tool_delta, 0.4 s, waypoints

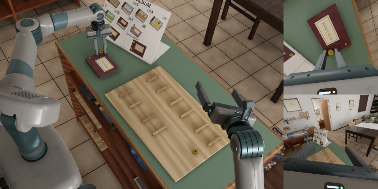R 277 751 618, -9 29 95, 96 28 0, 128. L -197 1123 1189, 0 100 0, -96 0 -29, 33. Camera 1159, 2 78 62, 100 -3 0

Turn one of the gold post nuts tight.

R500500500 L500500500500500381500
